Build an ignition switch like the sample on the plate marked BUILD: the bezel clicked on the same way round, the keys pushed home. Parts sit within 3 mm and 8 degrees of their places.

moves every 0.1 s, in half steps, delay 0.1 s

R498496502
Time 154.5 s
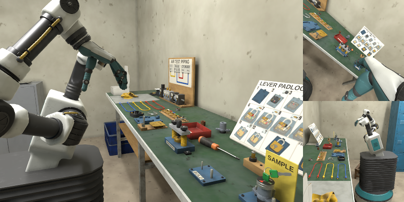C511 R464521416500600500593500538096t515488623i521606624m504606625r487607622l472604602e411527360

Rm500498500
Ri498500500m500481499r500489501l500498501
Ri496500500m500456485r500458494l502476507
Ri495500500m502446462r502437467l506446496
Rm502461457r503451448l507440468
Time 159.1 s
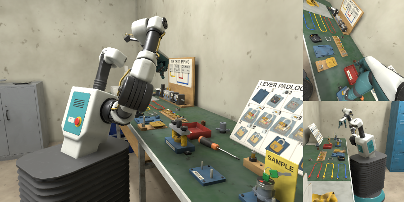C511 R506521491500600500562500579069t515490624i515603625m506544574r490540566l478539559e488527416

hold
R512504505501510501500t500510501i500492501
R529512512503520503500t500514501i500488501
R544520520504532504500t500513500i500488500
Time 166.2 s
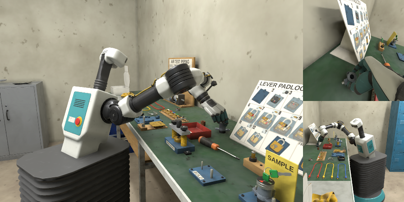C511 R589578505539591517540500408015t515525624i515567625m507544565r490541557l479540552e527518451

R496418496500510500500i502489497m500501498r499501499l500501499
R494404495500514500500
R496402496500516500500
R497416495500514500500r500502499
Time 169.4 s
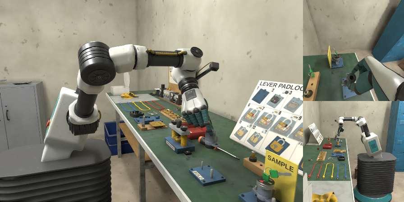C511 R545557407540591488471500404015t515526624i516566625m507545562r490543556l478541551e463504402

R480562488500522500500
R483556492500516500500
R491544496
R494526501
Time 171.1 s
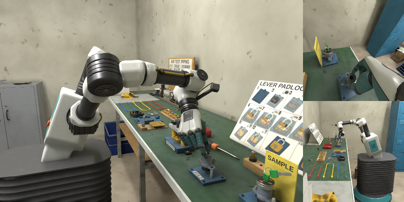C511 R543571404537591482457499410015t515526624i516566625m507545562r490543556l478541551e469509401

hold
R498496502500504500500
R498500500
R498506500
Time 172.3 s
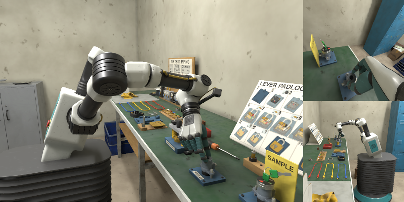C511 R543576405536591480454499411015t515526624i516566625m507545562r490543556l478541551e471510401

R498496502t501506499i500495499
Rt500501500i500500501
Rt500498500i500502500
Rt500496500i500504500
Rt500493500i500507500m500499503r500499502l500499502
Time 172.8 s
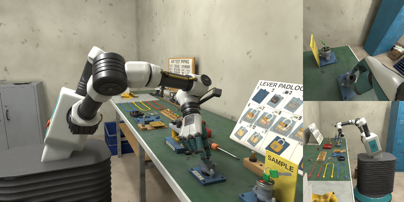C511 R543576405536591480454499411019t515523624i515569626m507545562r490543556l478541551e471510402

Rm500499507r500497503l500499504
Ri500504500m500498507r500498506l500499503
Rt500499500m500500506r500499504l501499505
Rm500500505l501499504
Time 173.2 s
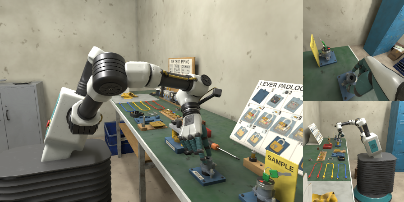C511 R543576405536591480454499411026t515518625i515575626m507543570r490540561l478540556e471510402

Rr500500502l501499504
Rr500500502l500500502
Rr500500502
R500484502500498500500m500500501r500500502
R504462501500496502500r500500502
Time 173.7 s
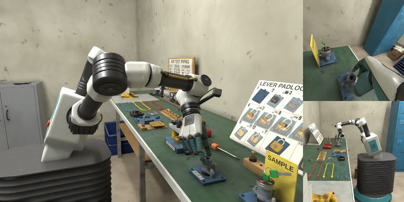C511 R543575405536591480455499411027t515518625i515576626m507543574r490540564l478539559e471510402

R516448501501486504500
R532454503503474507500
R544470505504464509500
R549480508504460511500
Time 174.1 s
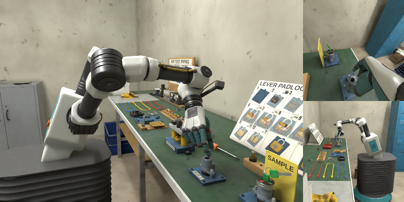C511 R548568405535593486465499406027t515518625i515576626m507543574r490540566l478539559e470507404

R549484510502460511500
R549486512502458511500
R547490512502458511500
R549492512502458511500
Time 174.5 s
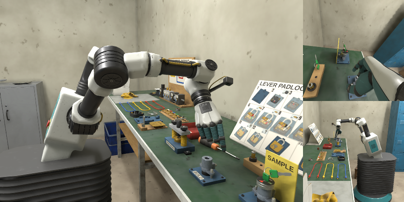C511 R557566407530595496492499400027t515518625i515576626m507543574r490540566l478539559e472506407

R548492514500460510500
R546492514500460510500
R544490515498460510500
R542490513498458510500
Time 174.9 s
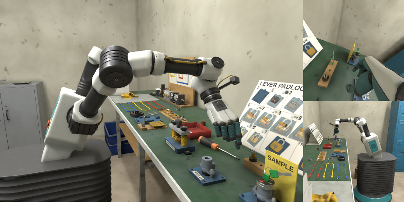C511 R567565410522597504519499402027t515518625i515576626m507543574r490540566l478539559e475506410

R542492513496458509500
R542492513496460509500
R540492514496460509500
R540490514496460509500
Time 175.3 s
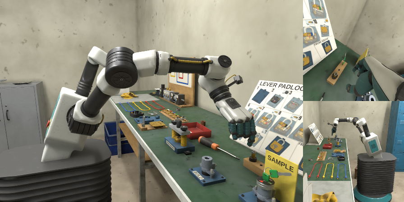C511 R575564413513599506545499411027t515518625i515576626m507543574r490540566l478539559e480507414

R538494514494460509500
R540498512492460509500
R532510511494466507500
R523524509497476504500
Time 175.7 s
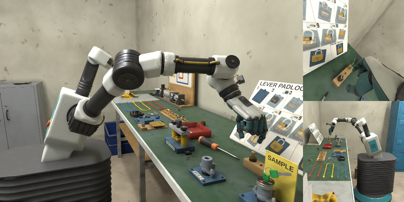C511 R583564415505600505567500426027t515518625i515576626m507543574r490540566l478539559e485509417

R509526506500486502500
R501514504
hold
hold
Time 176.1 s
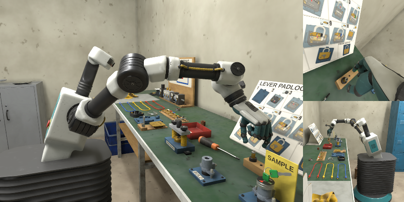C511 R586569416503600504573501432027t515518625i515576626m507543574r490540566l478539559e486511417

hold
hold
R497514505498498498500t500505500i500494500
R496530507
R496540507498498500500t500505500i500494500
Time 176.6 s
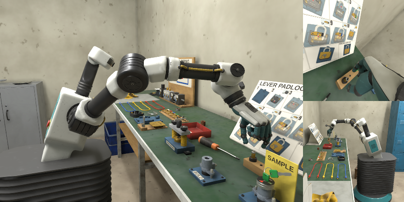C511 R585572417504600504574500432021t515521625i515571626m507543574r490540566l478539559e486511416

R497532505t500505500i500494500
R497520504t500505500
Rt500501500
Rt500505499i500494499m500500499r500500499
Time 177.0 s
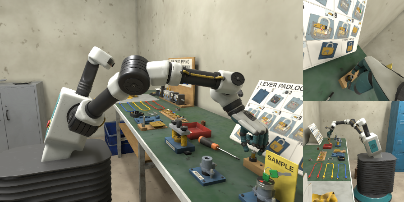C511 R586577417504600503574500432013t515526625i515566626m507543574r490540566l478539559e487512416

Rt500502500i499500500m500501500r500500501
Rr500500501
Ri500503500
hold
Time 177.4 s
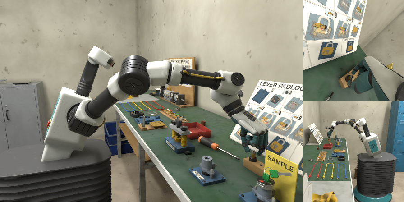C511 R586577417504600503574500432012t515528625i515566625m507544574r490540566l478539559e487512416

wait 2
Rt500506500i500495500
hold
Rt499506500i500495500
Rt500505500i501495500
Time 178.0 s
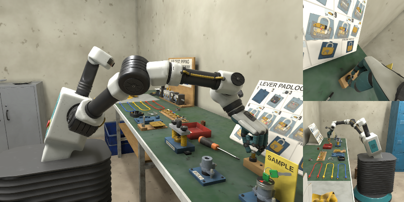C511 R586577417504600503574500432004t515533625i515561626m507544574r490540566l478539559e487512416

Rt500505500i501495500
Rt500502499i500498499
Rt501506498i501494498m500499498r500500498l501500499
Rt501508497i501493497m500500497r500500497l501500497
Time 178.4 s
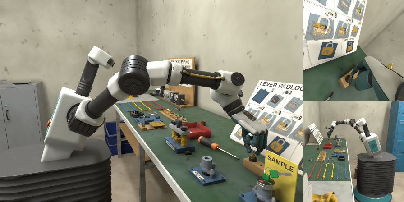C511 R586577417504600503574500432002t515535625i516559625m507544574r490540566l479539559e487512416

Ri501492498m500500497r500500497
Rm500500497r500500497l500500497
Rm500500497r500500497
Rm500500497r500500497l500500498
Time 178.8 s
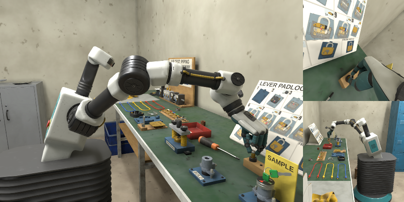C511 R586577417504600503574500432001t515536624i516559626m507544570r490540562l479539556e487512416

Rm500500497r500500497l501501498
R498492502
R498480502m500500497r500501498l500501498
R496464501
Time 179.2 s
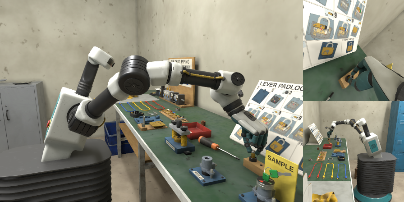C511 R586576417504600503574500432001t515535624i516559626m507544567r490540559l479540553e487512417

R490444498500504500500
R478434496500512500500m500500499r499501499
R455432491500522500500
R430440483498532500500
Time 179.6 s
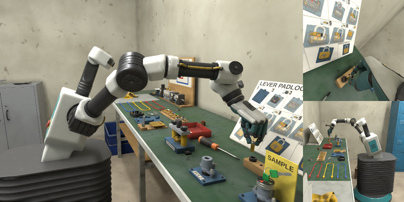C511 R582565416504600503569500427001t515535624i516559626m507544565r490541558l479541552e484508417

R407458475498538500500
R394476470498538502500
R386490468498538502500
R386496470498538502500
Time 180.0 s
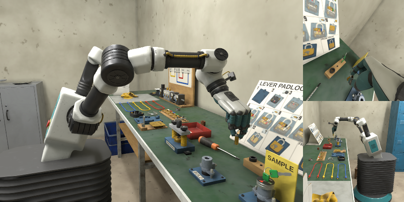C511 R563560411505600501549499413001t515536624i516559626m507544565r490541558l478541552e472505408

R392498471498536502500
R401502473497532504500
R428514481498522502500
R457526491500514502500
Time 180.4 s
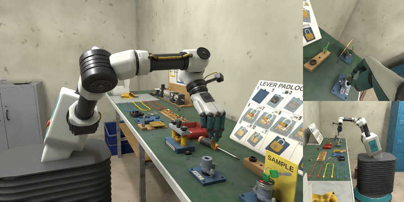C511 R546561405505600499530498405001t515536624i516559626m507544565r490541558l478541552e462510397

R482530498
R494522501
R498512502
hold
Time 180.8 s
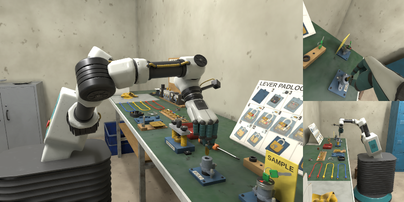C511 R544566405504600499527498404001t515536624i516559626m507544565r490541558l478541552e463513394

R496500501
hold
hold
hold
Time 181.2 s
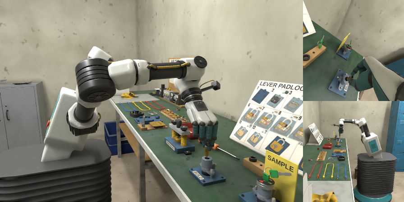C511 R543566405504600499528498404001t515536624i516559626m507544565r490541558l478541552e463514394

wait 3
R500498502496498499500
R502500502492498500500
hold
R500500502496500499500
R498504500
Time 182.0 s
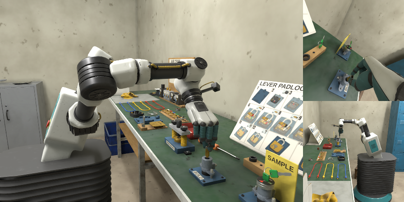C511 R544567405504600495528495404001t515536624i516559626m507544565r490541558l478541552e464512395

R496508499
R496512501
R498516502
R498520502
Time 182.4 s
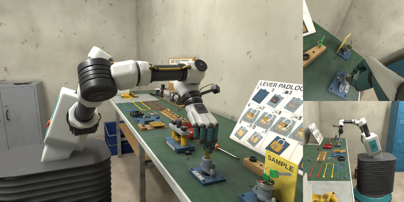C511 R544569405504600495528494404001t515536624i516559626m507544565r490541558l478541552e464514394

R498522502
R498514502
hold
hold
